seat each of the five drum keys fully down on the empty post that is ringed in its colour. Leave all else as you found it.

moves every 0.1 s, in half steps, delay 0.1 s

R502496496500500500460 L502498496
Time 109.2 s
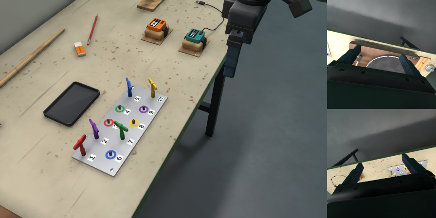C548 R536597373500600500455500411110e648594402 L461592246500600500455500411110e477588132

R489496499500504500460e481496498
R472498507500508500460e472482498
R449500514500516500460e463464498
R429500520500522500460e449448496
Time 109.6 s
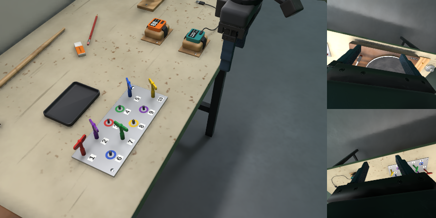C548 R530598375500600500449500414057e644589402 L461592246500600500455500411110e477588132

R414502524502526501462e435440492
R407508525502530501500e433436489 Le498502508
R405516529501532503500e427450486
R408522528501530503500e422482479 L502496496
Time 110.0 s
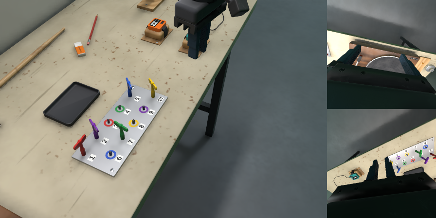C548 R511600382501600500432500426019e632576400 L461592246500600500455500411110e477588132

R413536526501530503500
R422552521502530501500
R439564518502528501500
R460564510501524503500
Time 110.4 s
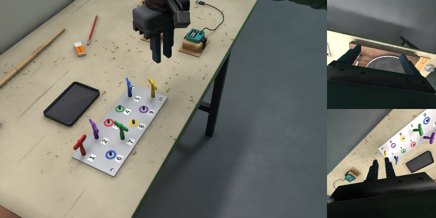C548 R494611387501600500418501443019e619579396 L461592246500600500455500411110e477588132

R480554504501520503500
R491542500502514501500 L503496499
R496522498502508501500e485508493
R499512497e487506494 L501498498
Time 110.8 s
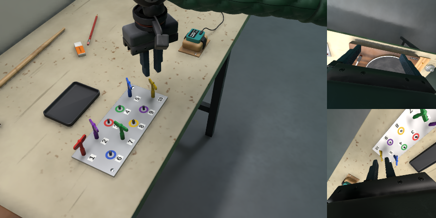C548 R491621388500600500412500452019e617583395 L461592246500600500455500411110e477588132

hold
hold
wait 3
R503494497
hold
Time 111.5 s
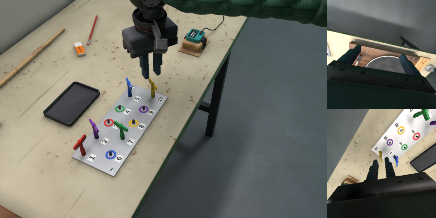C548 R491621388500600500412500452019e617583395 L461592246500600500455500411110e477588132

R503494497
hold
hold
R503514499
R504534500498500499500
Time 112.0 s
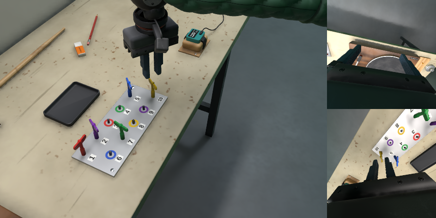C548 R491621388500600500412500452019e618584395 L461592246500600500455500411110e477588132

R504542500
R503540499
R501530498
R501516498
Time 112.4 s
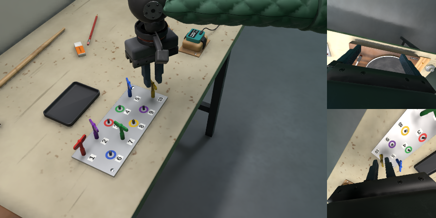C548 R492631388501600499412500452019e618588395 L461592246500600500455500411110e477588132

hold
hold
hold
hold
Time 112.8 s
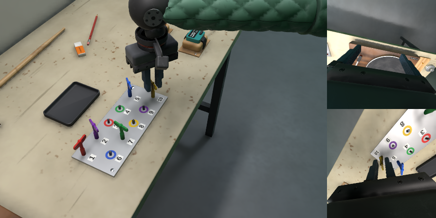C548 R492632388500600499412500452019e618588395 L461592246500600500455500411110e477588132

hold
R501496498500500500480
hold
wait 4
R501486498
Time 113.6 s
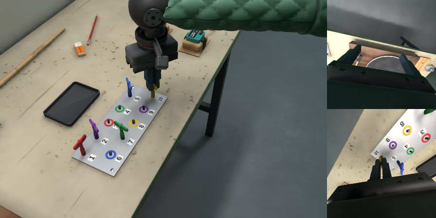C548 R492632388500600499412500452007e618588395 L461592246500600500455500411110e477588132

R501468498
R500454491502498501500e483486494
R494448480502492501500e473478492
R485456462500488500500
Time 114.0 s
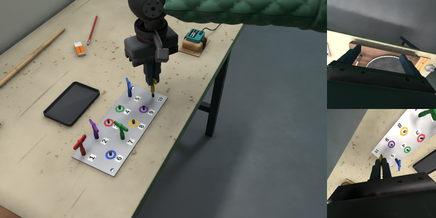C548 R491625387500600500413500450007e617584395 L461592246500600500455500411110e477588132

R472468441500484500500
R465484424500482500500
R466496422500482500500
R469506433499484502500
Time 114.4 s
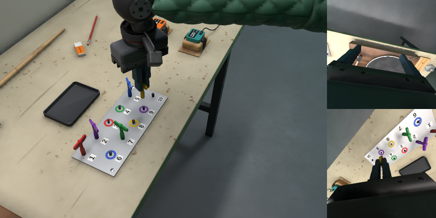C548 R484621373500600500420500440007e608584392 L461592246500600500455500411110e477588132

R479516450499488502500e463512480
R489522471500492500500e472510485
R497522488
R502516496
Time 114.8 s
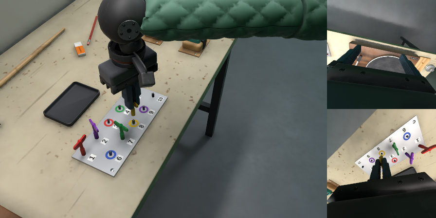C548 R481626366500600500424500435007e605585390 L461592246500600500455500411110e477588132

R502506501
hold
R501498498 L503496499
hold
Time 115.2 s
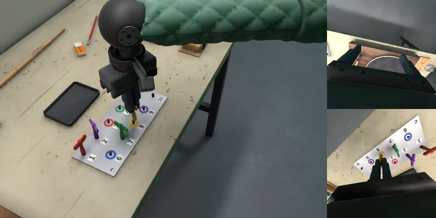C548 R481627366500600500424500435007e605586390 L461592246500600500455500411110e477588132

hold
hold
R502496501506500507500
R500498500514500513500
R502498501517500515500
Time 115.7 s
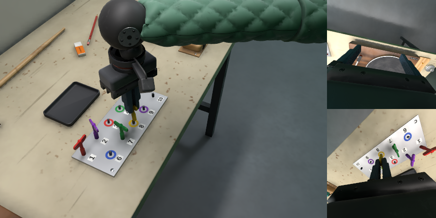C548 R480627366497600503424499435007e606586391 L461592246500600500455500411110e477588132

R500498500516500514500
R502502501509502509500
R501504498504504502500
R501504498500504500500
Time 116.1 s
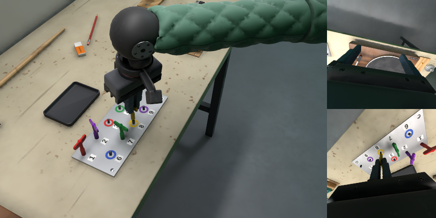C548 R480628366489599512424500435007e609586392 L461592246500600500455500411110e477588132

R501504498500502500500
R503502499500496500500
R503502499500490500500
R503504499500496500500
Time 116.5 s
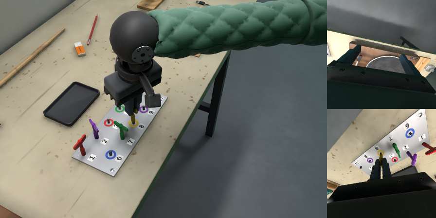C548 R480630366489599512424500435007e609587392 L461592246500600500455500411110e477588132

R501506498500506500500
R501508498
R501510498500498500500
R501506498
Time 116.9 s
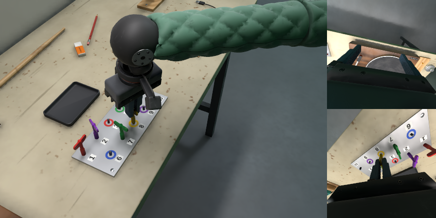C548 R480632366490599512424500436007e609588391 L461592246500600500455500411110e477588132

hold
hold
R503502499
R503504499500500500513
hold
